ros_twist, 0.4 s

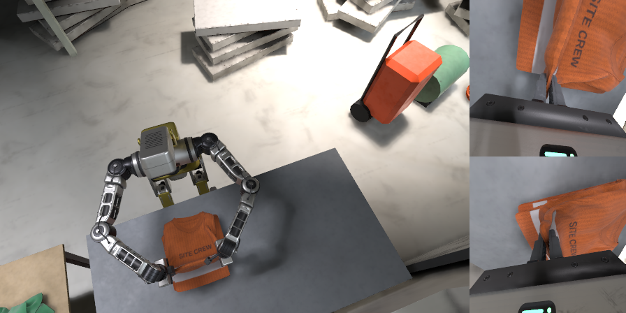R 542 -115 938, -6 21 -98, -100 0 7, 8. L 542 118 938, -5 -21 -98, -100 -2 6, 7. Base. Camera 802 164 2430, -44 11 -89, 30 95 -4

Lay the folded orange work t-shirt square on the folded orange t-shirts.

right_twist: {linear: {x: 0.041, y: 0.002, z: -0.077}, angular: {x: -0.02, y: 0.12, z: 0.00}}
right_gripper: {position: 0.007}
left_twist: {linear: {x: 0.041, y: -0.001, z: -0.073}, angular: {x: 0.00, y: 0.12, z: -0.01}}
left_gripper: {position: 0.005}
cmd_vel: {linear: {x: 0.000, y: 0.000}, angular: {z: 0.000}}
